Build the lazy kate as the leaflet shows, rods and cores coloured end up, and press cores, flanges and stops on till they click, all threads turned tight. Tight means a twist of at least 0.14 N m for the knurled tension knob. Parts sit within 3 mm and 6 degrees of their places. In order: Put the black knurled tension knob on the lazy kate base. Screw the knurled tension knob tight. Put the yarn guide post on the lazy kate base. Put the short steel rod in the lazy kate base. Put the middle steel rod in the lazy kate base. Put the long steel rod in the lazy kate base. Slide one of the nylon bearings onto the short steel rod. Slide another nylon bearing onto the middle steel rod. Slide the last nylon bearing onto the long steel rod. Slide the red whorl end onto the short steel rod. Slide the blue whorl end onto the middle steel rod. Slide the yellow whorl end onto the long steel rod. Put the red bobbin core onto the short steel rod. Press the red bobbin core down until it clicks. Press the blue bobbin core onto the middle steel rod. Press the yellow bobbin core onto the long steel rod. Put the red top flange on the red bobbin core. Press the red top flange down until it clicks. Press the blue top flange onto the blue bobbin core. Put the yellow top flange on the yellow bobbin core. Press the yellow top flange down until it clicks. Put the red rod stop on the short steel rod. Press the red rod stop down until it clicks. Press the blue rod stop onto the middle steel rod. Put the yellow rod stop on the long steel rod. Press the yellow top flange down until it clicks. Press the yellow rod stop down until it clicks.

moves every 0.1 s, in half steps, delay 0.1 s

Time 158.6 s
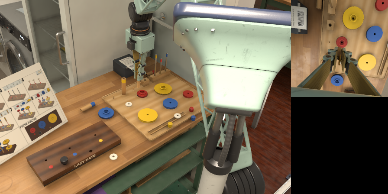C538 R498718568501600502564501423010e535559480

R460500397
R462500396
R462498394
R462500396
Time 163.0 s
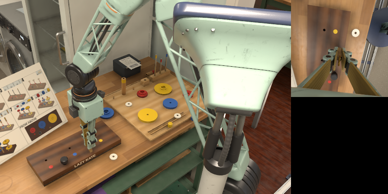C538 R453729469500600500564500423012e511548434

hold
hold
hold
hold
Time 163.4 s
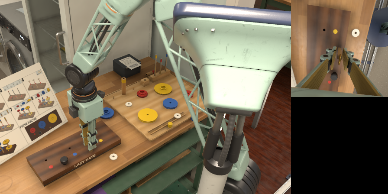C538 R453729469500600500564500423021e511548434

R500482500
R500462500
R500442500
R498434500
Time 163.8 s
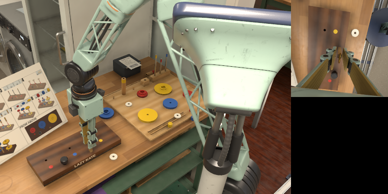C538 R453724469500600500564500423021e516546431

R500422500
R505414505
R517424532
R531442562
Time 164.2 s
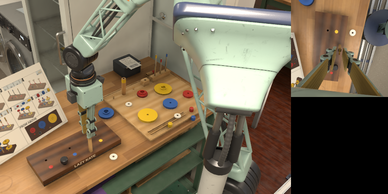C538 R453708470500600500564501423021e527541426

R543458587
R551464596
R551468602
R553470601
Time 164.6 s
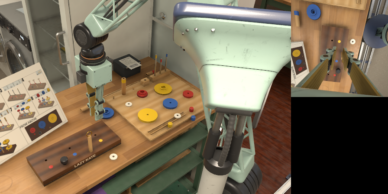C538 R462699487499600499564500423021e535540431

R553470601
R553470601
R553468601
R554470603
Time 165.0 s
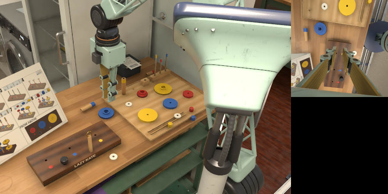C538 R473692507499600498564500423021e539540437

R553470601
R553470601
R553470601
R553470601
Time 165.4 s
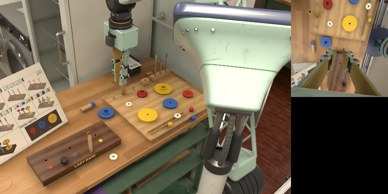C538 R483685528499600498564499423021e542542446

R551470602
R554470603
R554472603
R554474603
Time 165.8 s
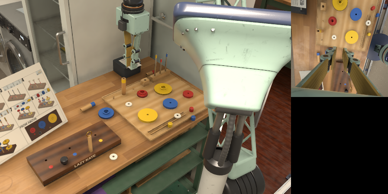C538 R494679548499600498564499423021e545545456

R554476603
R554478603
R554484605
R556490605
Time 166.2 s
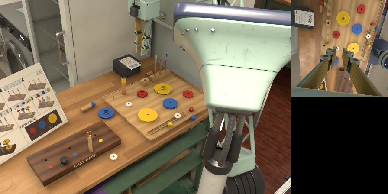C538 R505673569499600498564499423021e547550468

R556498607
R556504607
R554516605
R554528603
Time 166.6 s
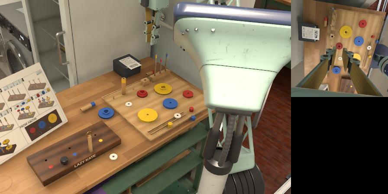C538 R516672590500600498564499423021e549559484

R551548598
R548564590
R537582575
R531596560
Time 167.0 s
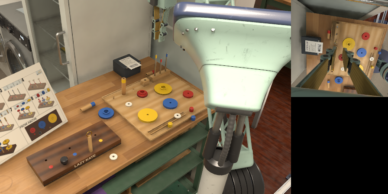C538 R526682609500600498564499423021e551570500

R520608541
R514606526
R506584513
R503558506
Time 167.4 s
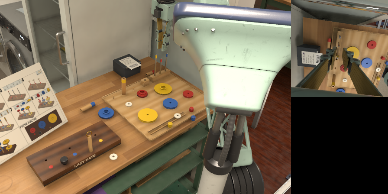C538 R530703617500600498564499423021e551578509

R500528500
R502512500
hold
R500500500
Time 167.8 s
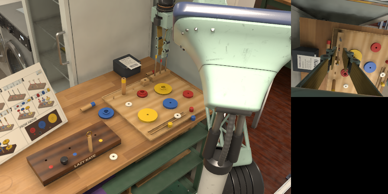C538 R530708617500600500564500423021e551578510

hold
hold
R500516500
R498534500
